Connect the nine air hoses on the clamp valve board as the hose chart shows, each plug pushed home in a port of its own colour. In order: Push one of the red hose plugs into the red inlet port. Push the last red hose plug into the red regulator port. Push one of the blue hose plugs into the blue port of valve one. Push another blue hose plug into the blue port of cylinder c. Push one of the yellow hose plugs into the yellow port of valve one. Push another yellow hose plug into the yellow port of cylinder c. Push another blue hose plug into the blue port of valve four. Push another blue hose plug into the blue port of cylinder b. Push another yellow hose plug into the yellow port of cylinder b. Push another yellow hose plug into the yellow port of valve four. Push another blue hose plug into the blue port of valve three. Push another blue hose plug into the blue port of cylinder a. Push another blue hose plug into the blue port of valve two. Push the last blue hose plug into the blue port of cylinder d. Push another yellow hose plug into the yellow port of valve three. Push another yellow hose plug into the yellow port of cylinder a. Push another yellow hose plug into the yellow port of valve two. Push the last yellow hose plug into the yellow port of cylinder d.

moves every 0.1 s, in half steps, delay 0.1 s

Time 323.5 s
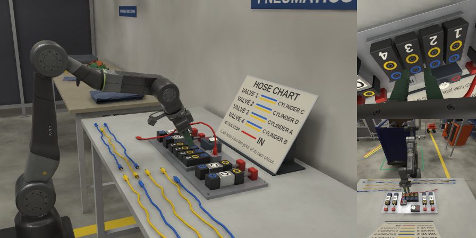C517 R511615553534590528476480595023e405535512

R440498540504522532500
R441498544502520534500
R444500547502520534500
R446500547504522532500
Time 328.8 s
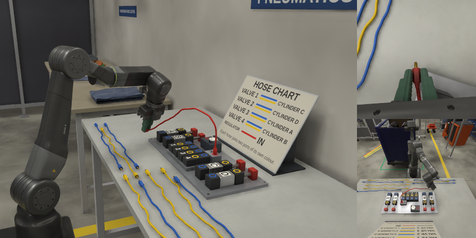C517 R471621605478594527567495574013e414541533

R565476465477494467500
R568480468478494469500
R571482472478492469500
R574486475475492467500
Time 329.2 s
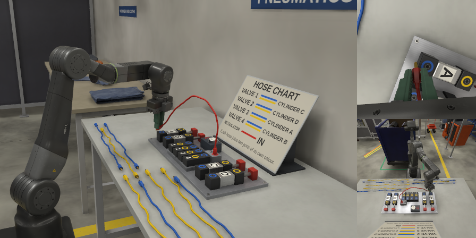C517 R486617598500600510561492579013e415542535

R575488477477494467500
R575490479478494469500
R578490480478492469500
R578494482477492467500
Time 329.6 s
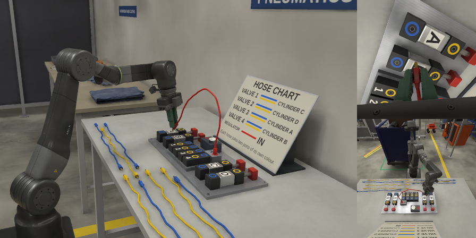C517 R503614594523597493555492583013e419545540

R576496483477494467500
R576500483477494467500
R579502484477492467500
R575506485478492469500
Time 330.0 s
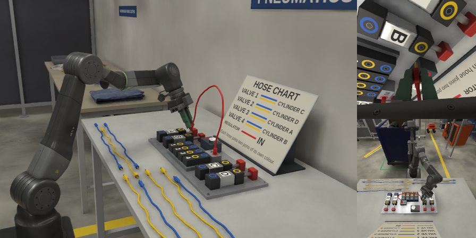C517 R520614591547586479549494587013e424548545

R568508485478492469500
R554512484483494473500
R538514486489496482500
R518508491494496491500
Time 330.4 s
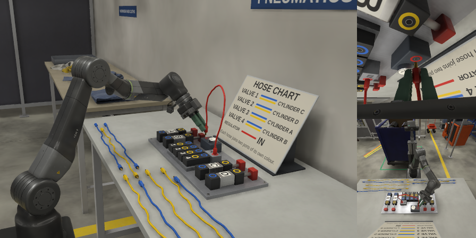C517 R532616588562573471545497589013e428552548

R505502497
hold
hold
R498506499498502500500
R497510497496502501500
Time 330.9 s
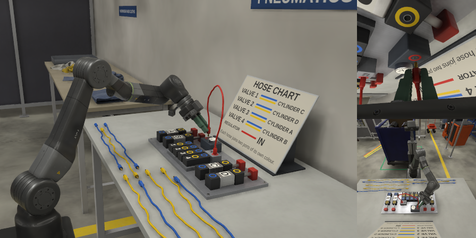C517 R533617588563571471544498590013e429552548

R500514498
R500516498
R500518498
R500520498
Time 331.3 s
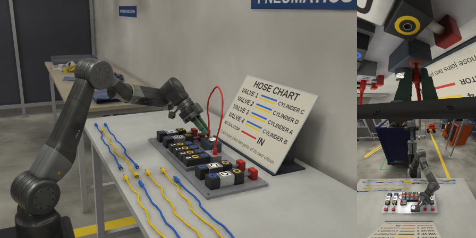C517 R533620588563571469544500590013e429553549

R500520498
R500524498
R500522498
hold
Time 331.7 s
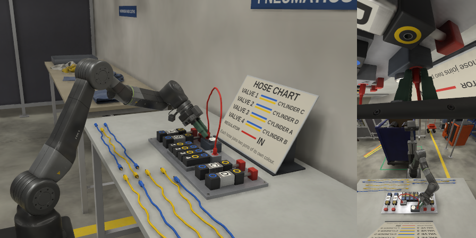C517 R533622588564570469544499590013e430553550

hold
R499508496
R499500496
R499498496
hold
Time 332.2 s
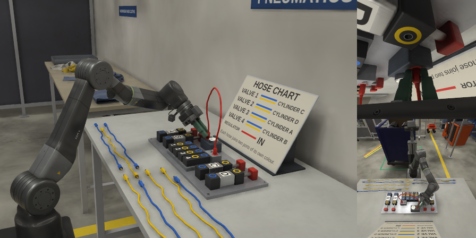C517 R533622588563571469544499590013e430553549

R500498498500500500500
hold
R500498498500500500514
R500498498500500500510
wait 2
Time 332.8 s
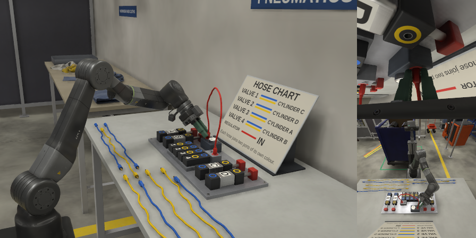C517 R533622588563571469544500590019e430553550

hold
hold
R496496499
R483486504503502503500
R468474510508504508500
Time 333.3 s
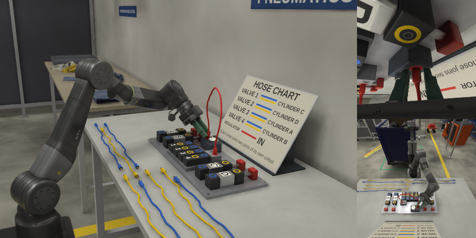C517 R532621588562572469545500589023e429553549

R452468504516506515500
R444468491522510521500
R449478468525512525500
R458492447527512526500
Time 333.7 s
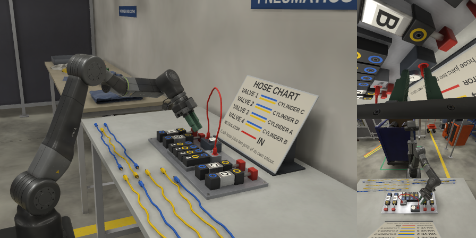C517 R521615587550584477551493586023e423547543

R467500434527512526500
R472502429525512527500
R476506428525512527500
R480506429525512525500
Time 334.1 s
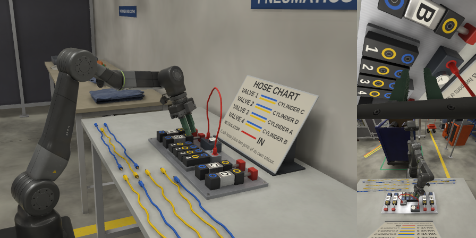C517 R515616572530595491561488579023e419542530

R482506428525512525500
R484506428527512526500
R483506426527512526500
R485504425525512525500
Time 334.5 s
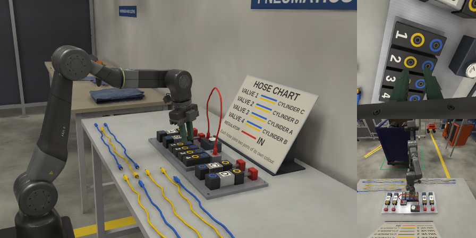C517 R511618556512599509570485570023e419540521

R486504427525512525500
R488504427525512527500
R490504426525512527500
R490504426525512525500
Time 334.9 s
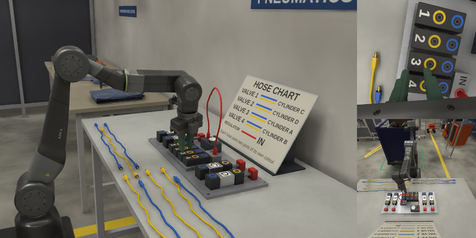C517 R509619540494596528579487560023e422540513

R490504426525512525500
R490504426525510525500
R492504428525510525500
R492506428525512527500
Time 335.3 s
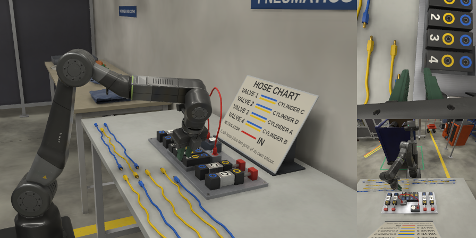C517 R507620524481586547586491551023e430542506

R492512428525512527500
R494516434524512523500
R494522452517508516500
R495524472509504512500
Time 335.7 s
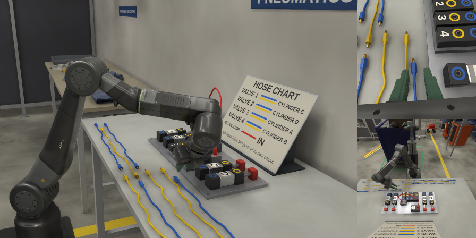C517 R506624510472572563590498543023e439547497

R496516491
hold
R496498501
hold
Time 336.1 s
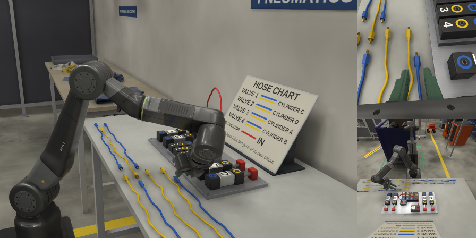C517 R506626508470571564591500542023e441548496

R498498500502500500500
hold
R491504515
R482512542500496500500
R480520550
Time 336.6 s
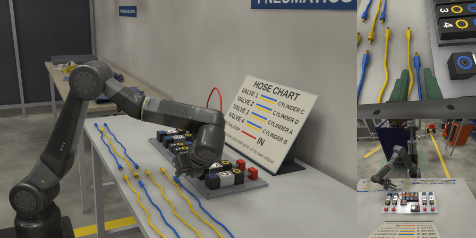C517 R505627511470570565591500542023e440547497

R483530539500498500500
R487530522
R492524510
R497514503
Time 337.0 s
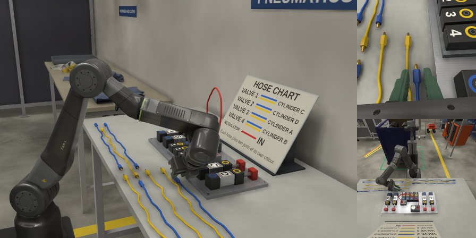C517 R502633518469570564590500544023e440547499

hold
hold
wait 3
R499498502
hold
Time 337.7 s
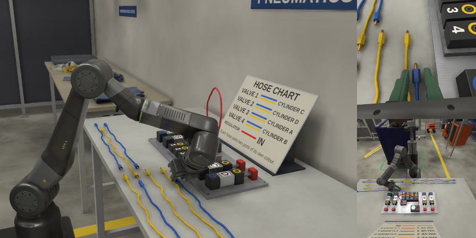C517 R502634518469570564590500544023e441547499

hold
hold
R496498501500500500476
hold
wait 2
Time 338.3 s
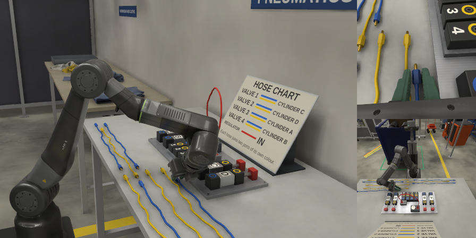C517 R502634518469570564590500544013e440547499

hold
hold
R498508500
hold
hold
R498508500498500500516
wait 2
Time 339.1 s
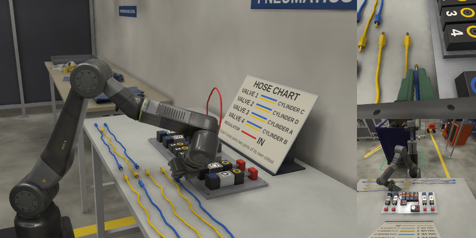C517 R502633518469569565590500544008e440547499

hold
R498502500500500498500
hold
R496486501
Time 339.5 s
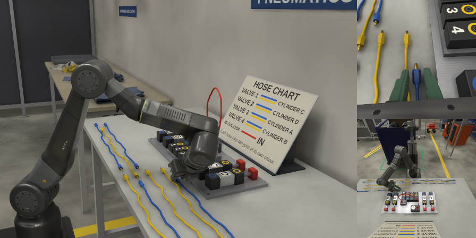C517 R502634518469570565590500544024e440547499

R496464501
R506452482
R522460449
R525476444
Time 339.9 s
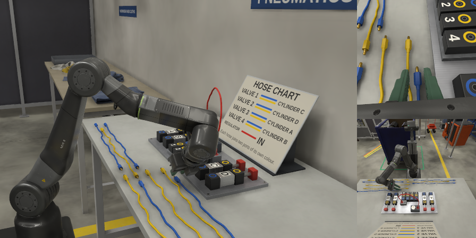C517 R503627515469570564590499544024e440547498

R513490470
hold
hold
hold
